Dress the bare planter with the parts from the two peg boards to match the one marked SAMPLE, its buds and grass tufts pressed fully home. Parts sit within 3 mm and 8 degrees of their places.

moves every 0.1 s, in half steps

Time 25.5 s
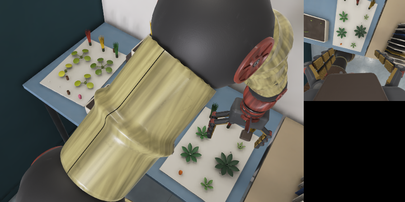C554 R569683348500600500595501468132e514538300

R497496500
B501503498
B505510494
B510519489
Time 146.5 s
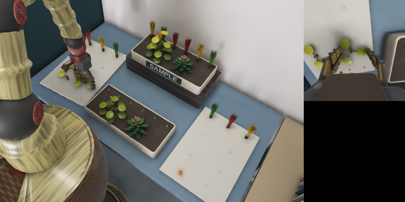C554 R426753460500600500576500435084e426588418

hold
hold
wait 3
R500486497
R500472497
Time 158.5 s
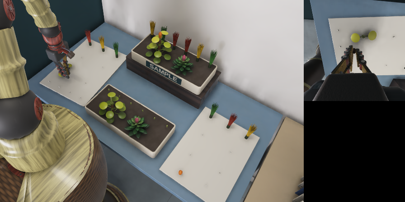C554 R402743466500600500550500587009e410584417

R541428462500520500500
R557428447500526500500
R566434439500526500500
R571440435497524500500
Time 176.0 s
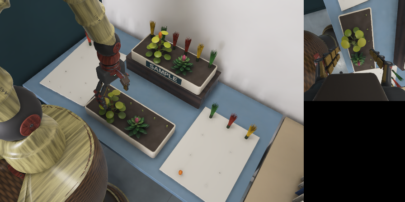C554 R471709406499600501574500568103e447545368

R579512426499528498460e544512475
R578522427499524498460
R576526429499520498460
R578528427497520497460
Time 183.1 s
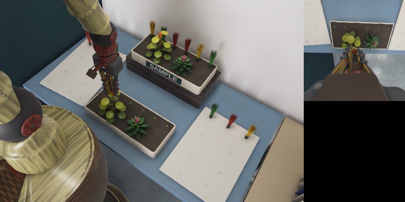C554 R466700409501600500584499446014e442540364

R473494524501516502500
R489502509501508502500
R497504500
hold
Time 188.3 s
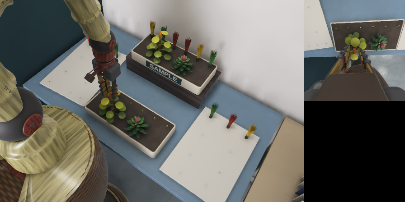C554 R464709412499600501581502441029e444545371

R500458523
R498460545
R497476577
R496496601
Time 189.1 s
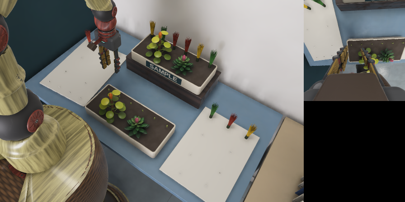C554 R463706447499600500581500441046e443551389

R496524603
R497522605502500499500
R497524605
R497524605
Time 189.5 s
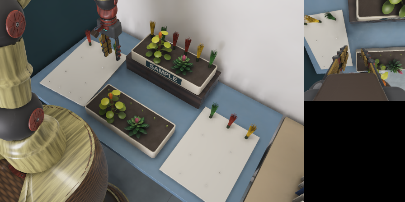C554 R461712470500600499581500441046e444562405

R497526602
R497526602
R497528602
R498528599
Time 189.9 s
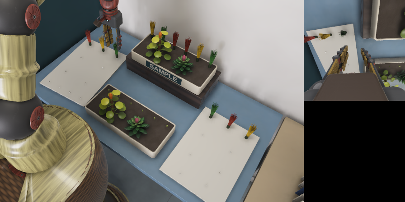C554 R460718493500600499581500441046e444576419

R498528584
R499524562
R499518534
R500510510
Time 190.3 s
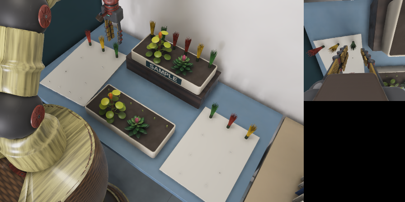C554 R459725508499600499581500441046e443588427

R502502499
R502496496502500499500
hold
hold
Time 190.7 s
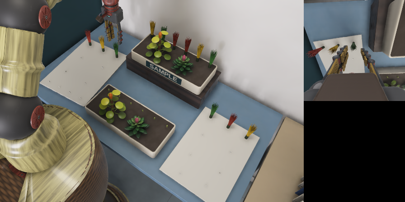C554 R459725508500600500581500441046e443589428

R500510500
R498522501
R497536500
R500540500
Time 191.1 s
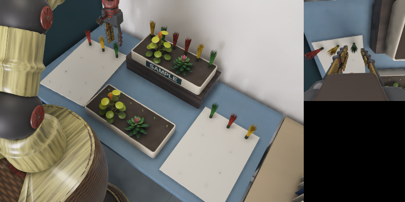C554 R459730509500600500581500441046e443593429

R500534497
R502518496
R500504497
R499498496
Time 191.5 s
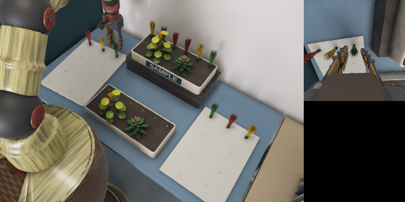C554 R459736509500600500581500441046e444597431

hold
R500496497500500500460
R500496497500500500460
R500496497500500500460
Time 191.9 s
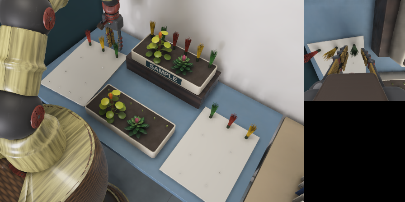C554 R459736509500600500581500441046e444597431

hold
hold
R502496496501500502460
R502496496501500502462
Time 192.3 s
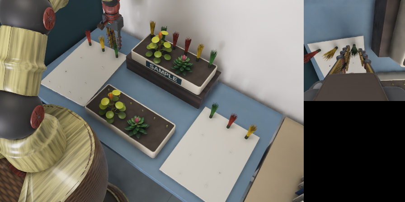C554 R459736509500600500581500441027e444597431

R500496497
Re496520501
hold
hold
hold
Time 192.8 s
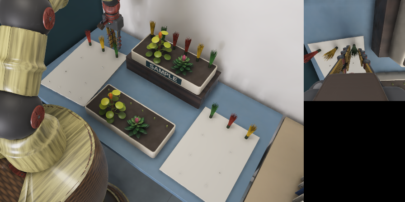C554 R459736509500600500581500441026e444597430

R500486497
R501472494
R502454483
R505444465
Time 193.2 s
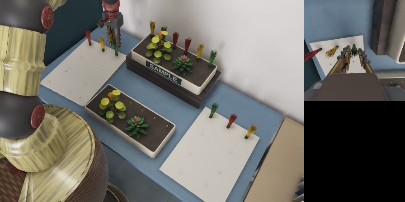C554 R459731508500600500581500442026e444593428

R508440440
R509446416
R512456403
R514464399
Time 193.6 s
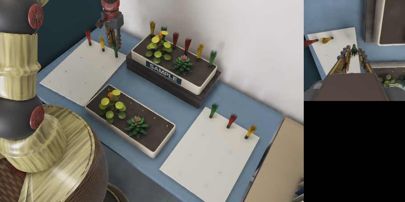C554 R461720492500600501581501441026e444577418

R513472398
R513474398
R514476396
R514478396
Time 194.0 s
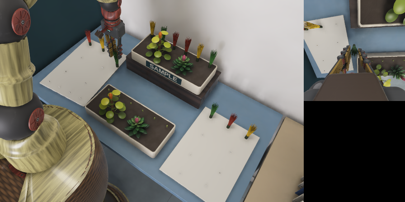C554 R465715470500600501581501441026e446564405

R513480395
R513480395
R514480396
R512484400
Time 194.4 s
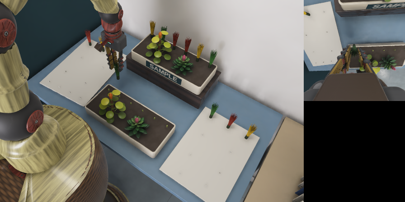C554 R468711448500600501581501441026e447555392

R511490417
R509498434
R506504462
R503506485
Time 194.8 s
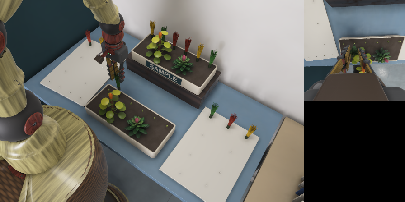C554 R470711434500600501581501441026e448551385

R502504496
hold
hold
R499496496
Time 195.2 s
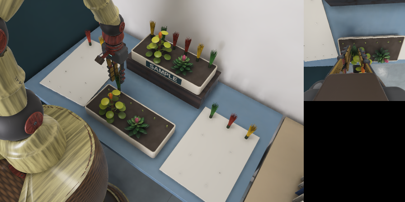C554 R470712434500600500581500441026e448552385

hold
hold
hold
hold
hold
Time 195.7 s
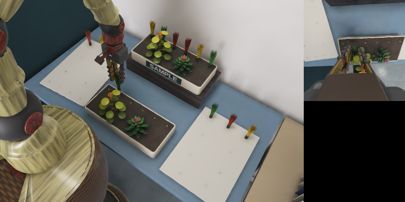C554 R470712434500600500581500441026e448552385

R500508497
R500522497
R499534496
R499536496
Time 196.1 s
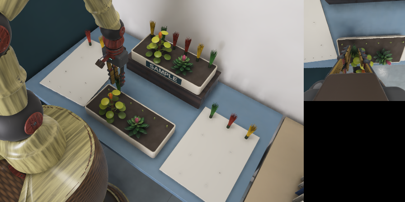C554 R470718433500600499581500441026e449555388

R499530496
R500520497
R499514496
R500508497
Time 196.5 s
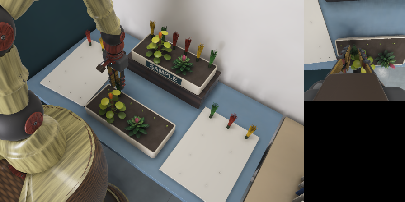C554 R470722433500600500581500441026e451559391

R500504497
hold
R500502497
hold
hold
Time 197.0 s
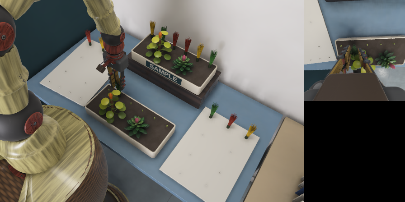C554 R470723433500600500581500441026e451559392

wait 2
R499506496
R499514496
R498518494
R497522493
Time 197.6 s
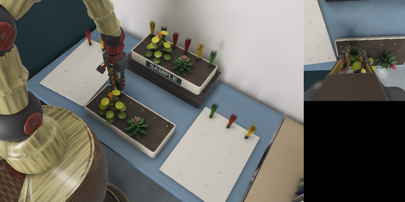C554 R470724433500600500581500441026e451561392

hold
R498514494
hold
hold
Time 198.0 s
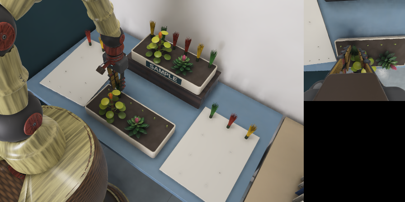C554 R470724433500600500581500441026e451561393

hold
R499504496
R499496496
R500494497
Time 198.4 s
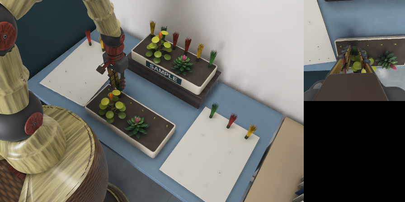C554 R470724433500600500581500441026e451561392

hold
hold
hold
hold
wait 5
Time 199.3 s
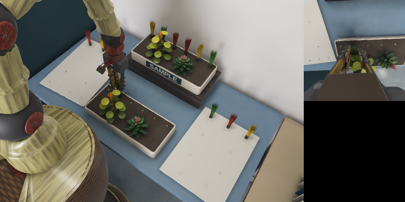C554 R470724433500600500581500441026e451560392

R500496497500500500519
hold
hold
hold
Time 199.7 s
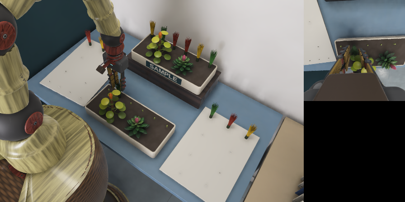C554 R470724433500600500581500441035e451560392

hold
hold
hold
hold
R500484497
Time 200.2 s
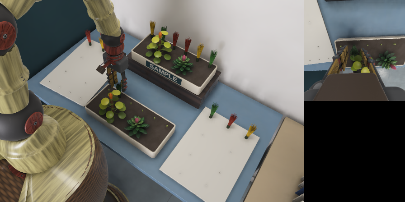C554 R470724433500600500581500441045e451560392

R499466498
R496442508
R490426523
R483430555
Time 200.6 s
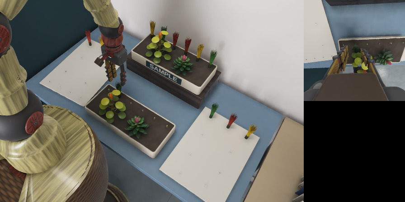C554 R469713436500600500581500441045e448553387

R474450580
R468476597
R467494603
R468508600
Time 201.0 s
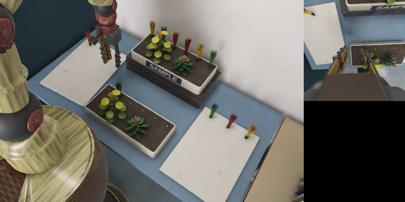C554 R462707456500600499581499441045e443555395

R466514599
R467518596
R468518597
R466520599
